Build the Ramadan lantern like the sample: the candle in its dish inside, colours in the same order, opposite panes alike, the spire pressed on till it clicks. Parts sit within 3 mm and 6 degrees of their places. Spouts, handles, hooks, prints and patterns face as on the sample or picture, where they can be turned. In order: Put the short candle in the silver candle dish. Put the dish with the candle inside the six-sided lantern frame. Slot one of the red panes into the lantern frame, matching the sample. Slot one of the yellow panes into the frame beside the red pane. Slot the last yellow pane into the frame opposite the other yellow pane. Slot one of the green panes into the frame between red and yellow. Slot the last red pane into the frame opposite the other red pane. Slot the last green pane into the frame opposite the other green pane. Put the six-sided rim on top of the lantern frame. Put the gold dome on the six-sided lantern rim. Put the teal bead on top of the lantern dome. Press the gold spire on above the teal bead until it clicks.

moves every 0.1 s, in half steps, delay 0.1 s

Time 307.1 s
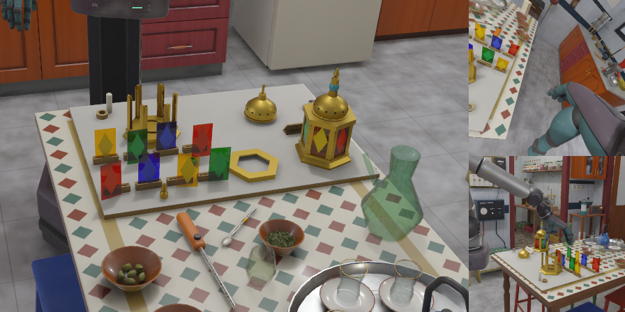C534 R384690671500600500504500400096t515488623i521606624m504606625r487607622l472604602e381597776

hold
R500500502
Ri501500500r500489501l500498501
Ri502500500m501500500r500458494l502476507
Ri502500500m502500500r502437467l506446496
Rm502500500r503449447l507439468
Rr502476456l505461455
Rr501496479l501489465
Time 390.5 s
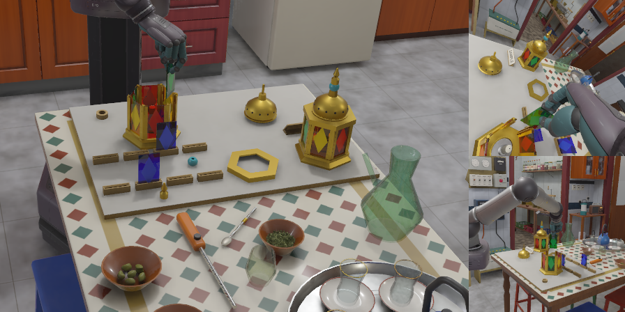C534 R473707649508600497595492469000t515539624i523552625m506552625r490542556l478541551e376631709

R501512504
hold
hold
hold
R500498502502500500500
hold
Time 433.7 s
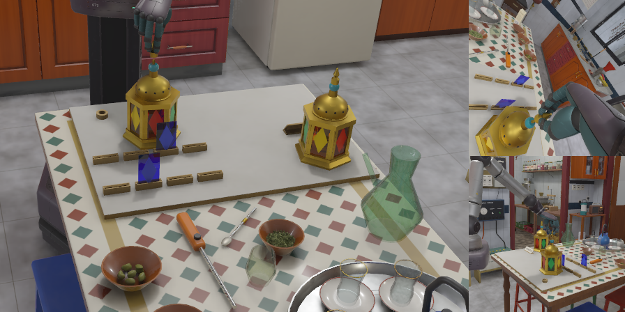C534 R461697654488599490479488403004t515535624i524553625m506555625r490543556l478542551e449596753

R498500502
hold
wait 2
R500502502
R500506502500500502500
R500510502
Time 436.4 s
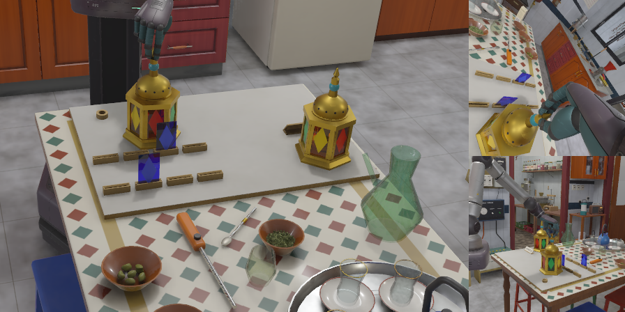C534 R461701654487599490479488403005t515534624i524553625m506556625r490541560l478540555e452597752

Rt500511497i498494498m499493497r500501498l500501498
Rt500513496i498493497m499492496r500501498
Rt501514496m499491496l500501498
Rr500501498
R498498502500494500500
R498500502500482500500
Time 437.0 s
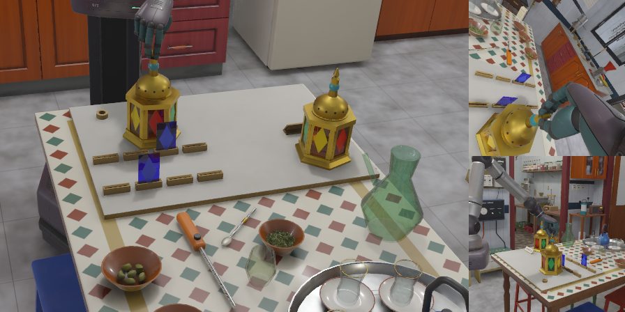C534 R461701654487599490479488403004t515535624i524552625m506555626r490542557l478542552e452597752

R496504501500478500500t500507498i499497499m500496498
R496506501t499500500i500499500m500500499r500500501
R498504502500492500500t500498500i500502500m500502500
R498502502t500496500i500504500m500504500
Rt500491500i501512500m500511500r500499502l500499501
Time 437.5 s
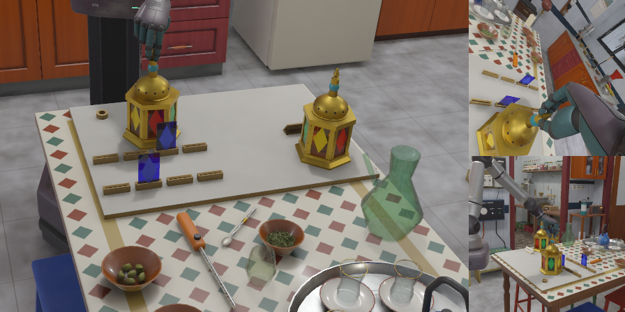C534 R461702654488599489489488401006t515534625i524553625m506556626r490543557l478542551e451597752

Rt500490499i501511499m500511499l501498505
Rt500495500i500509500m500506500r500497504l500499504
Rt500501500m500501500r500498504
Rt500497500i499508500m500506500r500498504l501499503
R497484504t500484500i500518500m500518500r500500502
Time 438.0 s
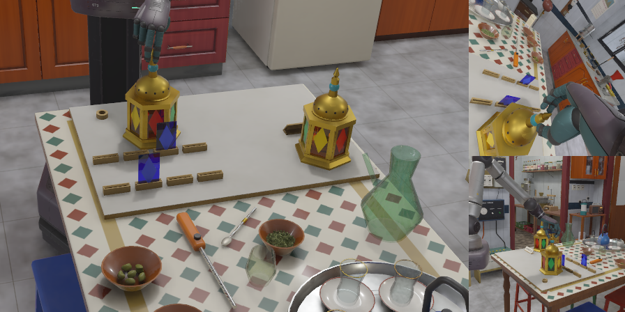C534 R461703653487599489489488401026t515525624i524566625m506567625r490540561l478540555e451597752

R497466504i500517500r500500502l501499503
R496440507r500500502
R493424513
R489422532r500500502l500500501
R484434550r500501501
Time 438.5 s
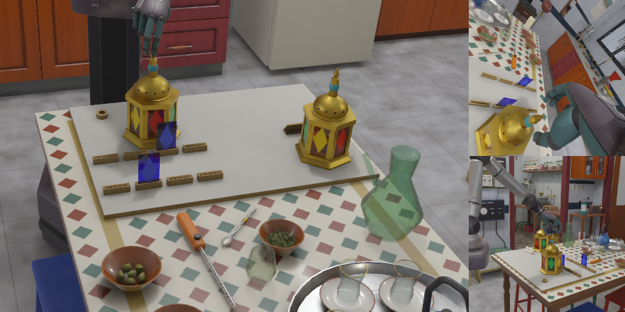C534 R461695654488599489489488401060t515510624i524584625m506584626r490540565l479539559e444594755

R483452554
R485470544
R491484525
R493494513500500500500
hold
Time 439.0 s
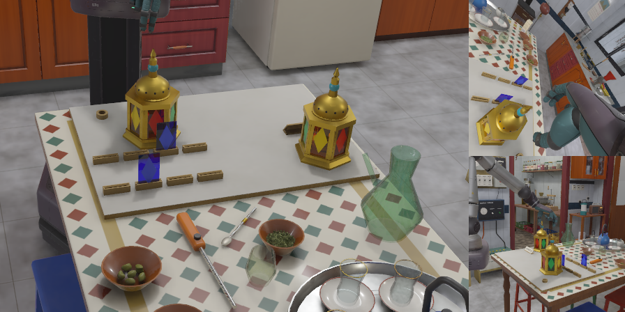C534 R458685663488599489489488401060t515509624i524584625m506584626r490540566l479539560e432590764

R498498502
hold
hold
hold
hold
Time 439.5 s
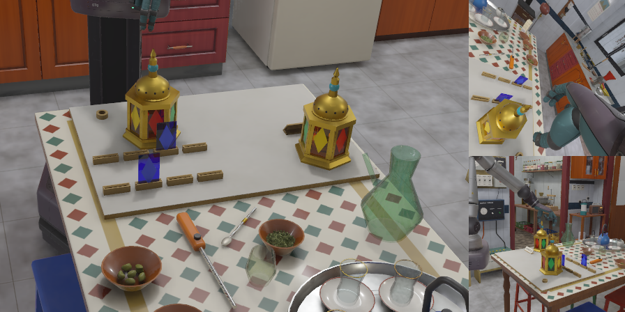C534 R458685663488599489489488401060t515509624i524584625m506584626r490540566l479539560e431590764

hold
hold
hold
hold
hold
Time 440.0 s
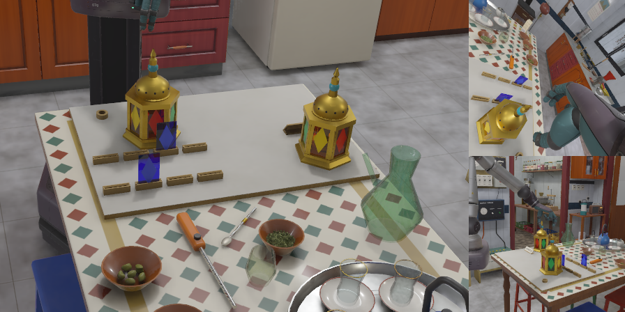C534 R458685663488599489489488401060t515509624i524584625m506584626r490540566l479539560e431590764

done
